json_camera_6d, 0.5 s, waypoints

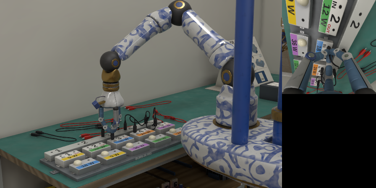R -107 129 1637, 0 97 25, -46 -22 86, 1, tips 0 -5 146, 6 5 147, -11 7 147. Base. Camera 599, -2 -97 -24
{"arm": {"position": [-0.107, 0.129, 1.637], "rotation": [-0.886, 0.121, -0.448, -0.464, -0.224, 0.857], "gripper": 0.001, "thumb": [0.000, -0.005, 0.146], "index": [0.006, 0.005, 0.147], "middle": [-0.011, 0.007, 0.147]}, "base": [0.000, 0.000, 0.000]}

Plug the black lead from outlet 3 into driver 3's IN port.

{"arm": {"position": [-0.105, 0.133, 1.636], "rotation": [-0.886, 0.122, -0.447, -0.463, -0.211, 0.861], "gripper": 0.015, "thumb": [0.000, 0.012, 0.135], "index": [-0.017, -0.009, 0.130], "middle": [0.014, -0.008, 0.130]}, "base": [0.000, 0.000, 0.000]}
